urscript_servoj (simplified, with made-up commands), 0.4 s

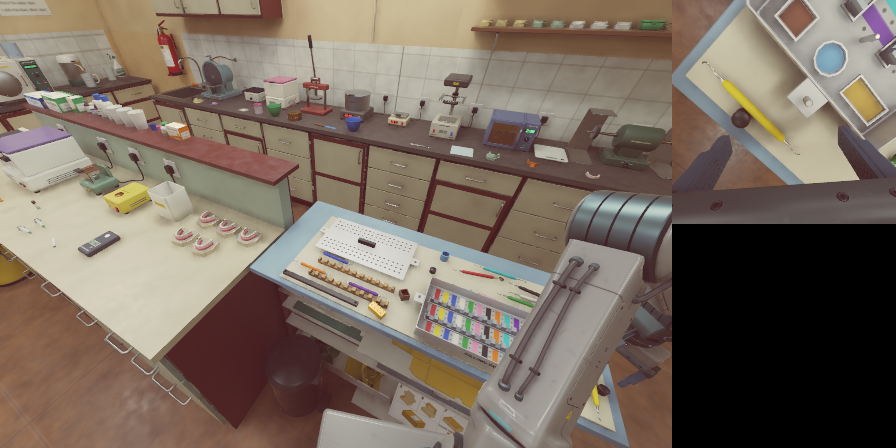R joints 26 43 -35 101 32 47 -21, 390 -406 72, 1 0 -100, 82 57 0, 105. Torso joints 553. Base. Camera 7 165 725, 75 14 -64, 18 -98 0
servoj([0.4529, 0.7451, -0.6054, 1.7582, 0.5649, 0.8148, -0.3621])
rq_move(12)
set_torso([0.553])
set_base([0.000, 0.000, 0.0000])

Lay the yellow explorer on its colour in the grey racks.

servoj([0.3872, 0.7811, -0.7520, 1.7975, 0.7016, 0.8465, 0.0660])
rq_move(0)
set_base([0.000, 0.000, -0.0004])
